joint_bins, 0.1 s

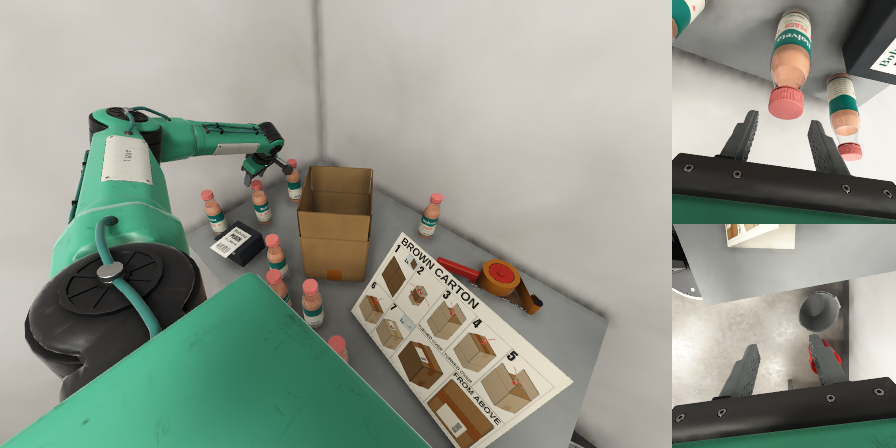R joints 73 57 -66 122 87 -102 -26, 482 -259 380, 1 1 -100, 100 -1 1, 55. L joints 80 76 -106 68 65 -70 -74, 491 815 209, -10 50 -86, -98 -21 -1, 55. Torso joints 768. Base. Head 44 46. Camera 113 58 801, 50 48 -72, 69 -72 0

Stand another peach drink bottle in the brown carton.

128 128 128 128 128 128 128 127 125 126 128 126 129 131 129 127 128 128 128 128 128 128
